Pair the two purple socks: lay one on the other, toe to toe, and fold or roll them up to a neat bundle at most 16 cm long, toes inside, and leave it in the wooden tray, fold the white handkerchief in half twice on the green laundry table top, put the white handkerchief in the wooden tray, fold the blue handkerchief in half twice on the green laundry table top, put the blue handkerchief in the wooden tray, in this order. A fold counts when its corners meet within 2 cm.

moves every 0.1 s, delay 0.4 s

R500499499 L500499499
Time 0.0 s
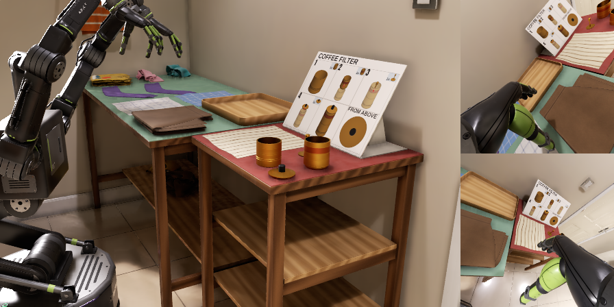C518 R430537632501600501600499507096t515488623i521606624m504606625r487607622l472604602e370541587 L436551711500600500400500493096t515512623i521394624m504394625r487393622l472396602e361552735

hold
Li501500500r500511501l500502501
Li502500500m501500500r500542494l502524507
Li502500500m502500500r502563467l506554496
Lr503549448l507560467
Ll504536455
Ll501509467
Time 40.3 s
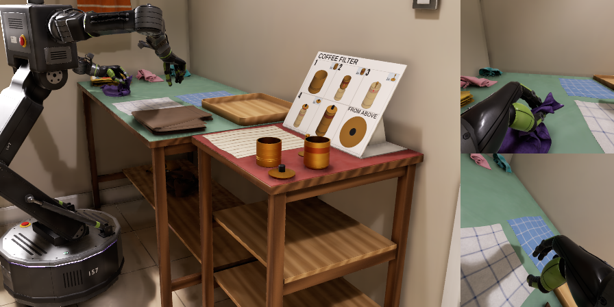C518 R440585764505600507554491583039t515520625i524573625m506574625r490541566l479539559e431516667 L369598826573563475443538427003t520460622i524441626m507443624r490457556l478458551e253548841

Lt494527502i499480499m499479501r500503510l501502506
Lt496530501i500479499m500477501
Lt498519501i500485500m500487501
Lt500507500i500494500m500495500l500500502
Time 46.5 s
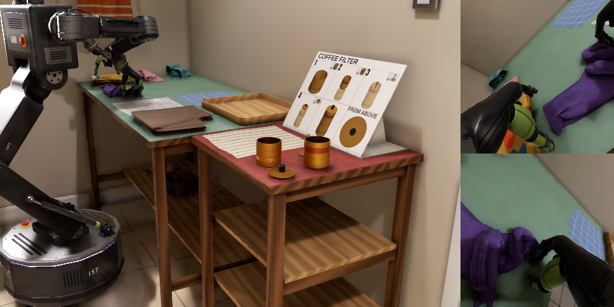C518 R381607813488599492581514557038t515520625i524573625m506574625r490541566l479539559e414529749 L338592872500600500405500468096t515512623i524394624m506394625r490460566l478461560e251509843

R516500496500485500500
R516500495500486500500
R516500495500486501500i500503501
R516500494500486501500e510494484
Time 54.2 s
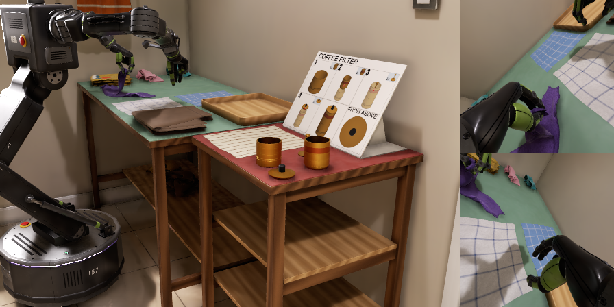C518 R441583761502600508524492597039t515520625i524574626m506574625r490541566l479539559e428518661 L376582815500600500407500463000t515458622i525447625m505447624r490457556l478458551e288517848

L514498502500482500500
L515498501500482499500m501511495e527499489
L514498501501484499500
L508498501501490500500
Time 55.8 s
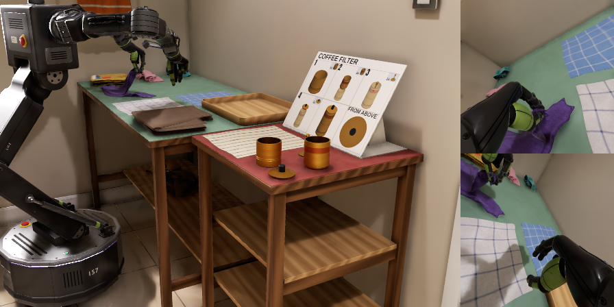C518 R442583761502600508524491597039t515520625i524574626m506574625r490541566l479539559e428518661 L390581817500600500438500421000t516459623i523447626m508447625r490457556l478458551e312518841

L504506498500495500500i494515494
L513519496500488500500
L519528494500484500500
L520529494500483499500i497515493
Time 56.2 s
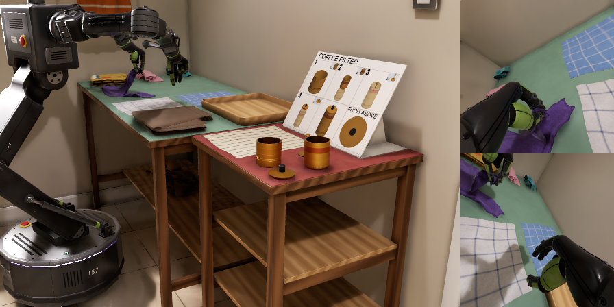C518 R442583761502600508524492597039t515520625i524574626m506574625r490541566l479539559e428518661 L390581817500600500438500421000t515458623i526449625m503448624r490457556l478458551e312518841

L516526495500486499500
L509521497500491499500e518512485
L505518498501494499500i494511495e512508489
L504517499501496500500e508512491
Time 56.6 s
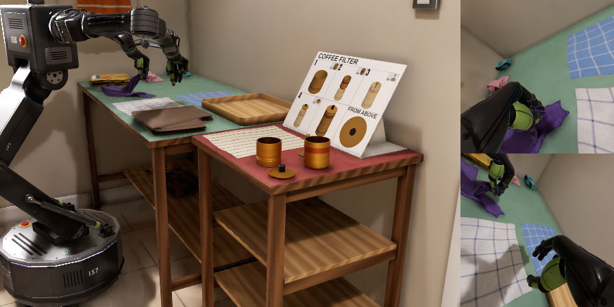C518 R442583761502600508524492597039t515520625i524574626m506574625r490541566l479539559e428518661 L398592814500600500456500410000t514458623i524449626m502449624r490457556l478458551e324526834

L504518499500497500500e506514492
L504518498500497499500e506512492
L502514499t504480491i495509496m503509495r500500501l500500501
L500506499500499500500t503497498i498496500m504497499r500502503l501501503
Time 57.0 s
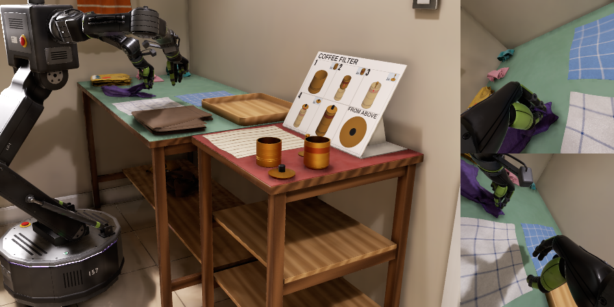C518 R441583761502600508524491597039t515520625i524574626m506574625r490541566l479539559e428518661 L401601813500600501466500406000t513457623i526451625m502449624r490457556l478458551e329532829

Lt502518501i500481501m504482501r500502505l501502507
Lt501526502i501474501m502479501r500502508l500501504
Lt500524502i500481500m502480501l500501502
Lt500512500i499491499m501491500r500500504l500500502
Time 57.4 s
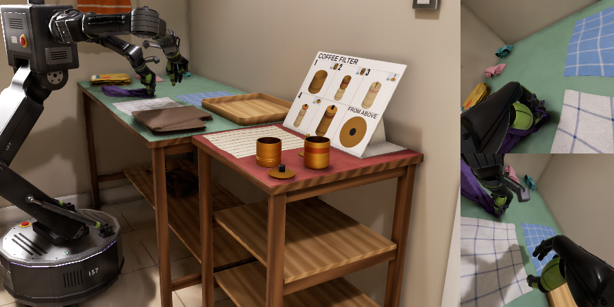C518 R442583761502600508524492597039t515520625i524574626m506574625r490541566l479539559e428518661 L403607813500600500469500405000t513457623i525449625m503448624r490458557l478458551e331535826

Lt500503500
Ll500500502
hold
hold
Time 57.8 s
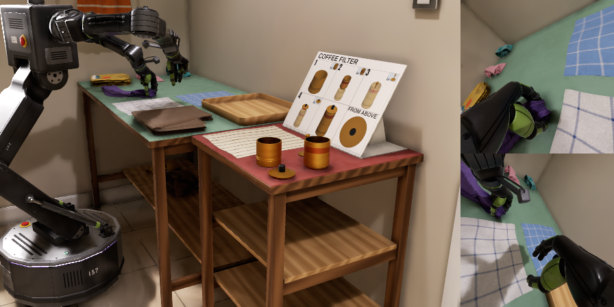C518 R441583761502600508524491597039t515520625i524574626m506574625r490541566l479539559e428518661 L403607813500600500469500405043t515482625i524424626m506423625r490460565l478460557e331536826

L498495501t500511500i500489500m500489500
L498489501t500523500i500477500m500477500l501501501
L498485500t500525499i499476499m500473500
L497483500t500518498
L496483501i500494499
L495483501500499500500t500503499i500496499
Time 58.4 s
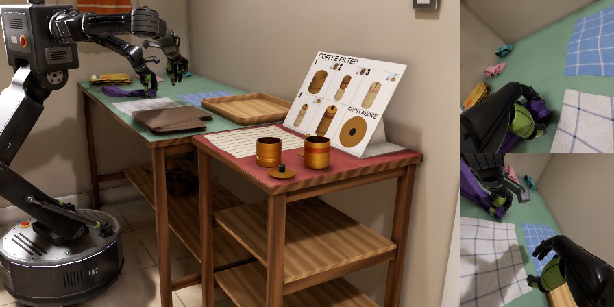C518 R442583761502600508524492597039t515520625i524574626m506574625r490541566l479539559e428518661 L403606813500600500469500405057t515489625i524417626m507417625r490460566l478461559e331535827

L494482501
L494482501500499500500
L495487501e499490502
L497493500
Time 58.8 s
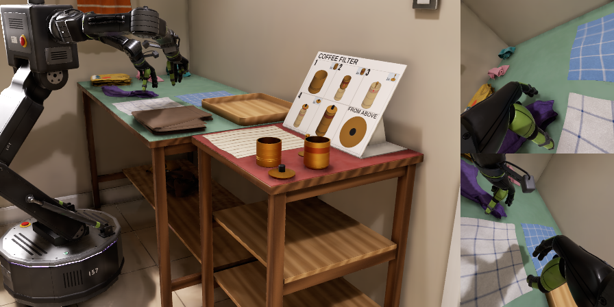C518 R441583761502600508524491597039t515520625i524574626m506574625r490541566l479539559e428518661 L402599813500600500469500405096t515511623i524396625m507394625r490460566l479461560e330531828

hold
hold
hold
hold
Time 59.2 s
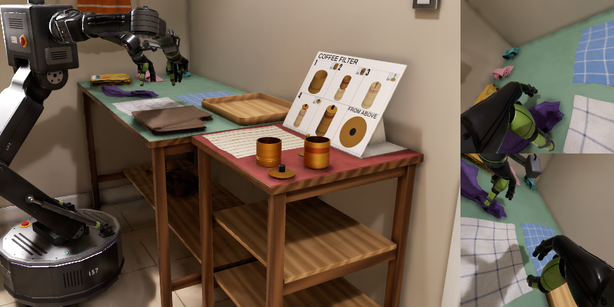C518 R441583761502600508524491597039t515520625i524574626m506574625r490541566l479539559e428518661 L400594814500600500470500404096t515512623i523394624m507394625r490460566l479461560e329528830

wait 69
L499513502500501500500
L499526504500502500500
L499528504500502500500
L499522503500502499500
L499516501
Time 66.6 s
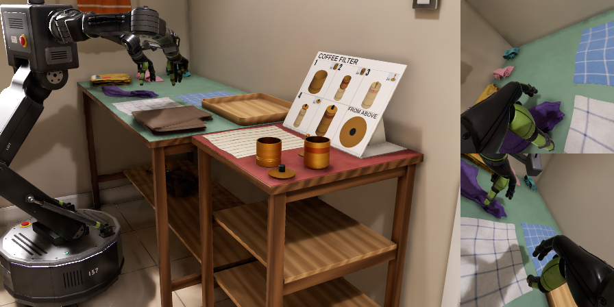C518 R442583761502600508524492597039t515520625i524574626m506574625r490541566l479539559e428518661 L400593814500600500470500404096t515512623i523394624m507394625r490460566l479461560e329528830

L499512500
L499512500
L499511500
L499506500e502501498
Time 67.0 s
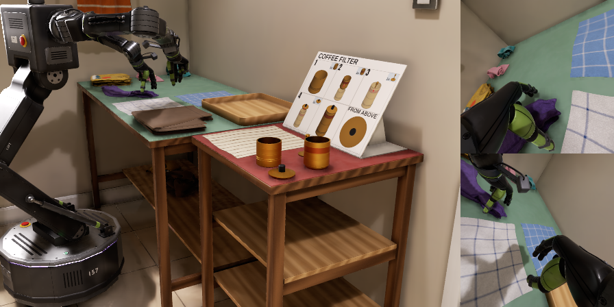C518 R442583761502600508524492597039t515520625i524574626m506574625r490541566l479539559e428518661 L400604815500600500468500405096t515512623i523394624m507394625r490460566l479461560e328534829

hold
hold
Lt500490501i500508501m500507500
Lt500483501i500516501m500513500
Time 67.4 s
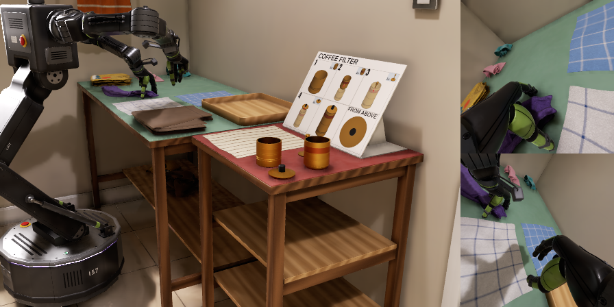C518 R441583761502600508524491597039t515520625i524574626m506574625r490541566l479539559e428518661 L401610815500600501467501405096t515512623i523394624m506394625r490460566l479461560e328537828

Li500515501m500513501
Lt500485501i500512500m500514501
Lt500492500i500506500m500512500
Lt500492500i500502500m500503500
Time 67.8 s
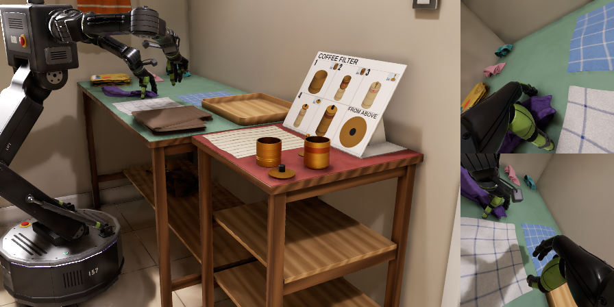C518 R441583761502600508524491597039t515520625i524574626m506574625r490541566l479539559e428518661 L401610815500600501467501405096t515510623i523397625m506394625r490460566l479461560e329537828

Lt501479499i500507500m500506500r500500498l500499498
Lt502468497i499513499m500510499r500500497l500500497
Lt502466495i499515499m500514499r500500497l501500497
Lt502472494i499514498m500514498r500500497l501500497
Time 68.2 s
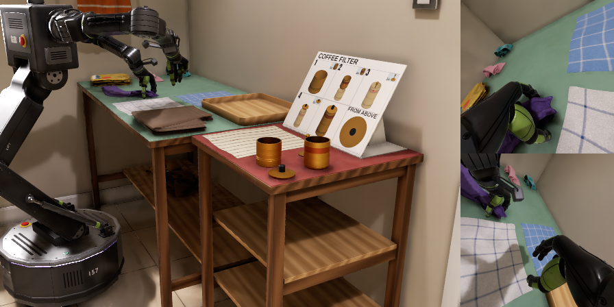C518 R441583761502600508524491597039t515520625i524574626m506574625r490541566l479539559e428518661 L401610815500600500467500405071t515497624i523414625m506409625r490460566l479461560e328537828

Lt501483495i499514498m500513498r500500497
Lt501489497i499515498m500512498r500500497l500500498
Lt501492498i500512498m500509498r500500497l500500498
Lt501492498i500510498m500507499l500499498
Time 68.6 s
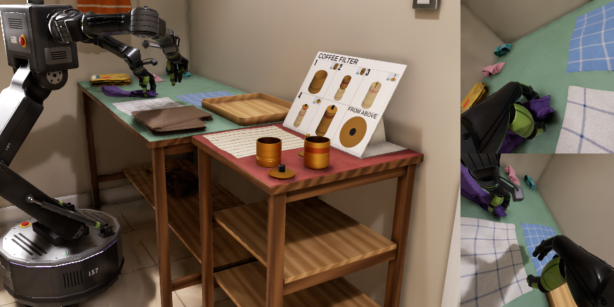C518 R442583761502600508524492597039t515520625i524574626m506574625r490541566l479539559e428518661 L401610816501600500467500405026t516465621i523427625m506422624r490460563l479461557e328537828

Lt501491497i499511497m500506499r500499498l500499498
Lt500490496i499511497m500506499r500499498
L497500499t500488495i499513496m500507498l500499499
L494488500498500497500r499499499l500499499
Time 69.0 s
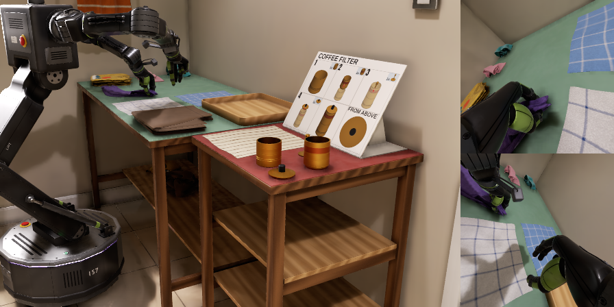C518 R441583761502600508524492597039t515520625i524574626m506574625r490541566l479539559e428518661 L401610816501600501468501405004t517455618i522437624m506434622r490460560l479461554e328537828

L490476502496501492500m499507498
L485470506495503488500t501487495i498514496m499507498r500499499l500499499
L481473508495505487500t501486494r500499499
L479478509497507487500m500508497r500498499e460489524
L478484509497509486500t500485493i498515495
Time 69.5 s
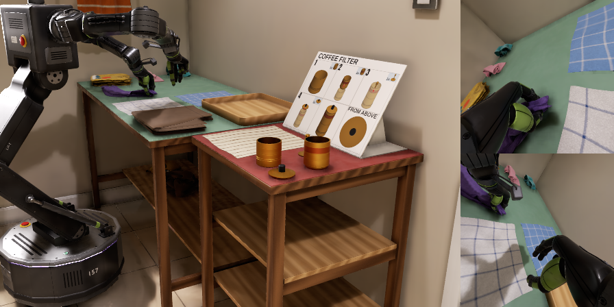C518 R442584761502600508524492597039t515520625i524574626m506574625r490541566l479539559e428518661 L400607816504600499467500405002t517455620i524438624m506437623r490459557l478459552e324535832

L477487509497510486500m500508497
L476489510497510487500t500484493
L476489510497510487500m500508497
L477490509498509487500i497515495
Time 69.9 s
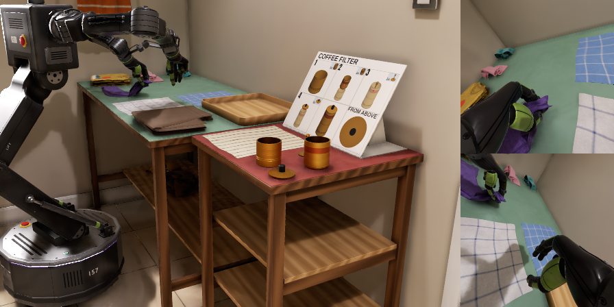C518 R441583761502600508524491597039t515520625i524574626m506574625r490541566l479539559e428518661 L392596819523597492459502409002t518455620i524439625m506438623r490457556l478458551e306531843

L486494505499506492500t500483493m499509497
L495497502m499509496
Lt500482492i497516494
Li497517494m500509496
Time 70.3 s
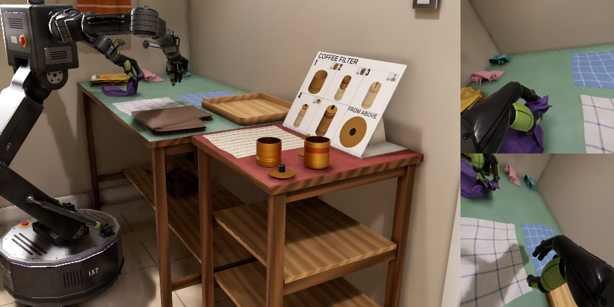C518 R441583761502600508524491597039t515520625i524574626m506574625r490541566l479539559e428518661 L384592822538591484449507415002t518456621i524439625m506439624r490457556l478458551e289532848

hold
L497500500500500499500
L490503503500503493500e481505500
L483507507501507488500m500510496
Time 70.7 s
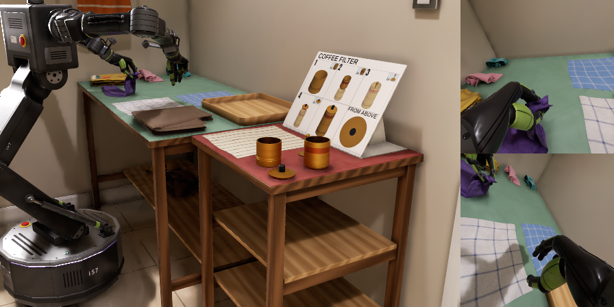C518 R441583761502600508524492597039t515520625i524574626m506574625r490541566l479539559e428518661 L381590824544588481445510417001t518455621i524439626m505439624r490457556l478458551e281532848

L479510509501509486500t500481491
L480509508501509485500
L479511509501509485500
L479512509501508485500i497518493
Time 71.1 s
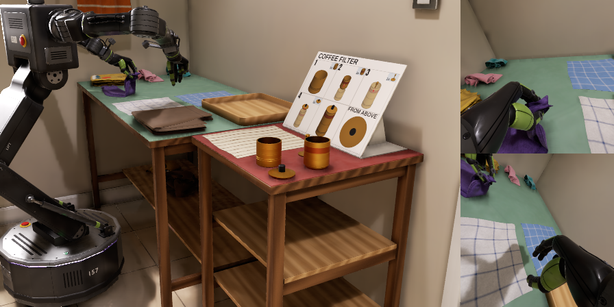C518 R442583761502600508524492597039t515520625i524574626m506574625r490541566l479539559e428518661 L380591824547586480444512418001t518456621i524439626m506439624r490457556l478458551e277533848

L479513508500506487500
L481513507499504490500
L482514507499502492500
L484513506498501494500t499482492i497517494
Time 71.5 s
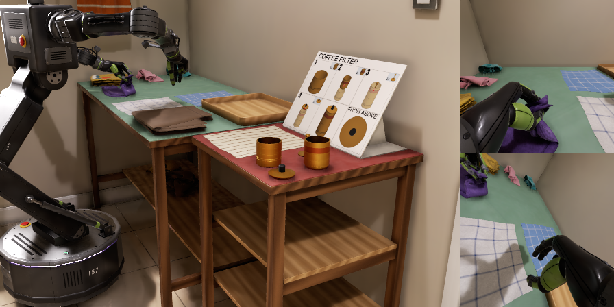C518 R441583761502600508524491597039t515520625i524574626m506574625r490541566l479539559e428518661 L371595828563573474437528427001t519456621i524439626m506440624r490457556l478458551e254544843

L490508504t498493497i498508497m500501498r500501502l500501501e487516486
L496502501t496516503i500492500m500488501r500501504l501501503e495508493
Lt496532503i500480499m500479501r500504507l501502507e500502499
Lt497534502i500479499m500479501r500502507l500501504
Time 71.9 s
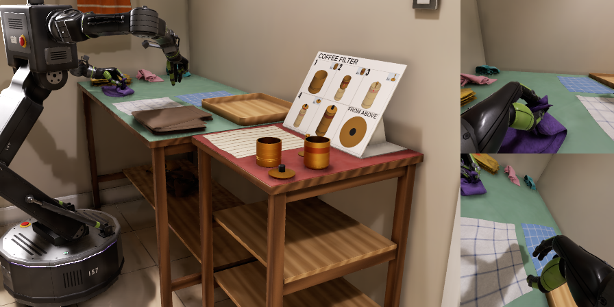C518 R441583761502600508524492597039t515520625i524574626m506574625r490541566l479539559e428518661 L363601831571563469438535430001t519456621i524439626m506440624r490457556l478458551e244552836

Lt499520500m500488500r500501505
Lt500507500i500495500m500496500r500499503l500500502
Lr500500502
hold
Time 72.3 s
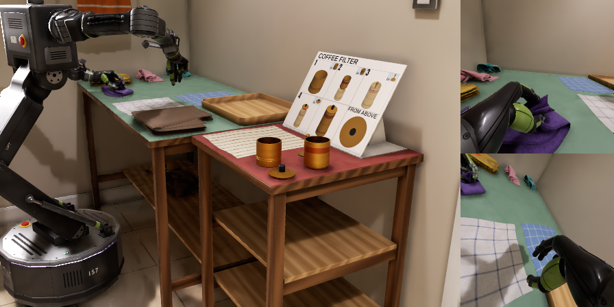C518 R441583761502600508524492597039t515520625i524574626m506574625r490541566l479539559e428518661 L362603832572562468438536430026t516470624i524430626m506428625r490459560l479460554e242554834

Ll500500501
L500498499501500500500t500506500i500494500m500494500
L499491500504502505500t500517500i500483500m500482500
L496485502508505512500t500521498i500482499m500479500l501501501
L495482504509506514500i500488499
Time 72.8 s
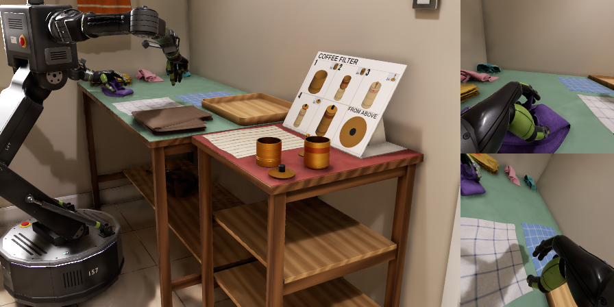C518 R441583761502600508524492597039t515520625i524574626m506574625r490541566l479539559e428518661 L362603832572562468438536430058t515490625i523417625m506416625r490460566l478460558e242554834

L493483504509505514500i500494499
L491485509509505515500e506461510
L489488516509506515500i500499500e505463507
L486491525509507515500i500499500e506462506
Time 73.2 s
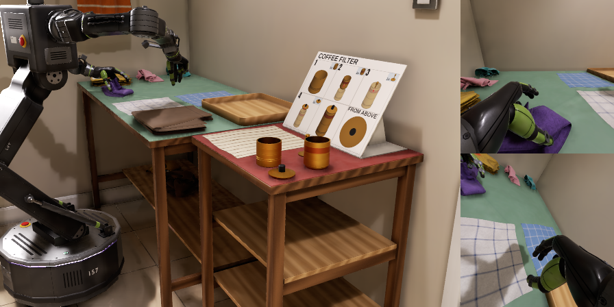C518 R441583761502600508524492597039t515520625i524574626m506574625r490541566l479539559e428518661 L361598833561574471430533437096t515510624i524397625m506395625r490460566l479461560e245542840

Re500500501 L483494533510506515500e507460504
L482495536510506515500e511458503
L483495535509506514500e516458502
L483495534509506513500e514467500
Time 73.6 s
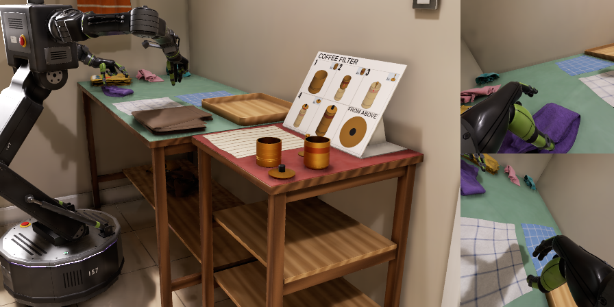C518 R441583761502600508524492597039t515520625i524574626m506574625r490541566l479539559e428518661 L355594840541588478419524447096t515512623i524395625m506394625r490460566l479461560e247525843

L484495532509505513500e508481499
L484496531508505513500e504494500
L483497532508505514500e500505501
L485498527507505512500e498508501
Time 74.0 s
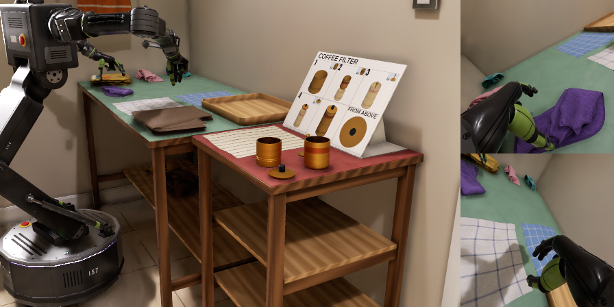C518 R441584761502600508524492597039t515520625i524574626m506574625r490541566l479539559e428518661 L348593855523596487411515456096t515512623i524394624m506394625r490460566l479461560e250512844

L491499514
hold
hold
hold
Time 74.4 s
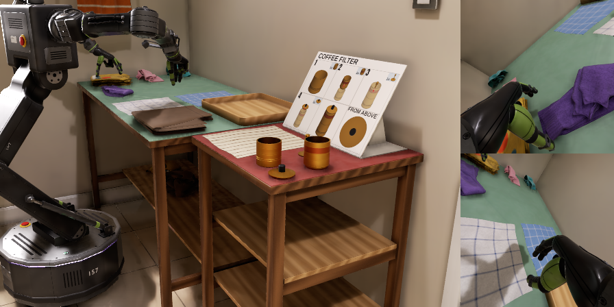C518 R441583761502600508524492597039t515520625i524574626m506574625r490541566l479539559e428518661 L340592870501600499406501465096t515512623i524394624m506394625r490460566l479461560e252509844

hold
hold
hold
hold
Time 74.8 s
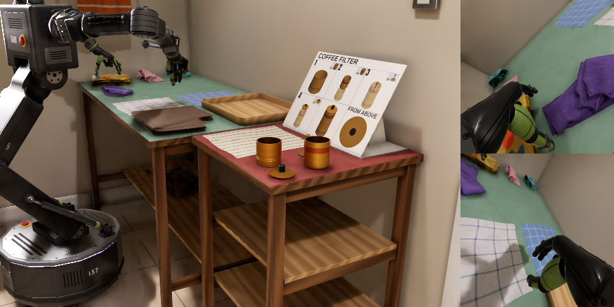C518 R441583761502600508524492597039t515520625i524574626m506574625r490541566l479539559e428518661 L339592871500600500406500466096t515512623i524394624m506394625r490460566l479461560e251509844

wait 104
L500513495e502509502
L500527491501499500500e504520504
L500530491e502520503
L500523493500499500500e501517502
L500518496e502516502
L499514498
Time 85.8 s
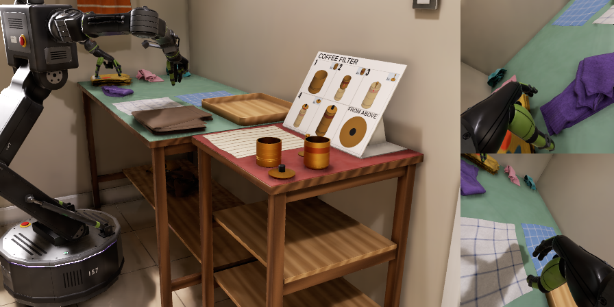C518 R441583761502600508524492597039t515520625i524574626m506574625r490541566l479539559e428518661 L340598870500600500406500465096t515512623i524394624m506394625r490460566l479461560e252513845

L499513499
L500511500
L500506500e500508501
L498503499e499504499
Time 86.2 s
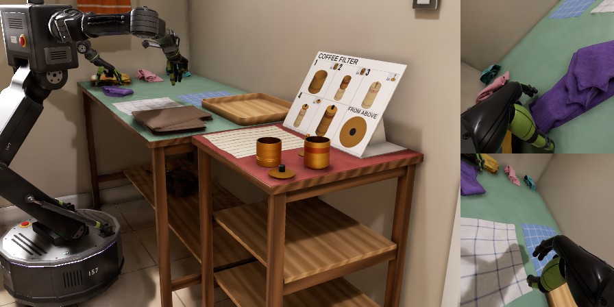C518 R441583761502600508524491597039t515520625i524574626m506574625r490541566l479539559e428518661 L340606868500600500407500464096t515512623i524394624m506394625r490460566l479461560e253519845

Lm500498500e500501500
Lt500490501i500508501m500507500
Lt500483501i500515501m500513500
Lt500484501i500514501m500514501
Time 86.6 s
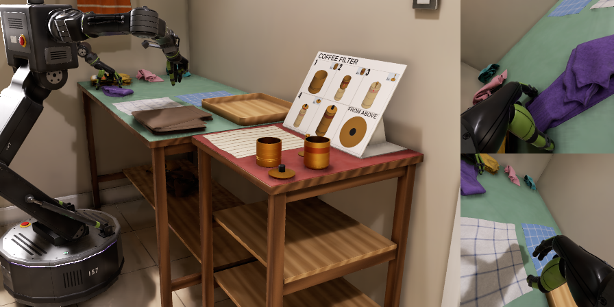C518 R441583761502600508524492597039t515520625i524574626m506574625r490541566l479539559e428518661 L340610868501600501407501464096t515512623i524394624m506394625r490460566l479461560e253522846

Lt500486501i500512500m500514501
Lt500492501i500505500m500512501
Lt500494500i500504500m500505500
Li500502500m500505500
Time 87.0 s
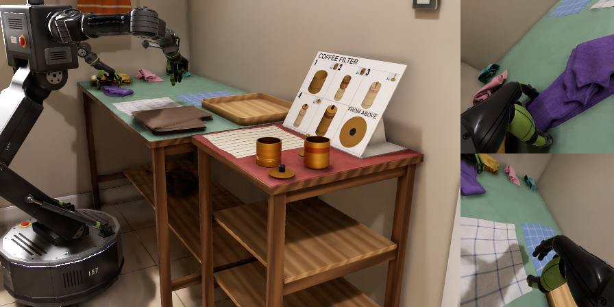C518 R441583761502600508524492597039t515520625i524574626m506574625r490541566l479539559e428518661 L340609868501600500407501464079t515500624i524408625m506404625r490460566l479461560e253522846

Lt500494500i500502500m500503500r500500499
Lt501482499i500509499m500509499r500500497l500500498
Lt502471497i499514499m500514498
Lt502468495i499516498m500515497r500500497l501500497
Lt502473494i499514498m500514498r500500497
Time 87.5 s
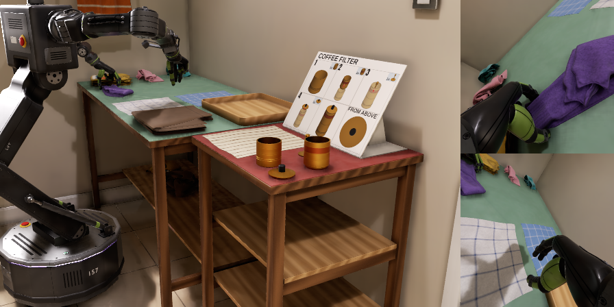C518 R441583761502600508524492597039t515520625i524574626m506574625r490541566l479539559e428518661 L340609868500600500407501464066t515494624i524414625m506412625r490460566l479461560e253522846

Lt501484495i499515498m500512498r500500497l501499497
Lt501490497i499513498m499511499r500500497
Lt500492498i499511498m499509499r500500497l500500498
Lt501491497i500511498m500507499r500499497l500500498
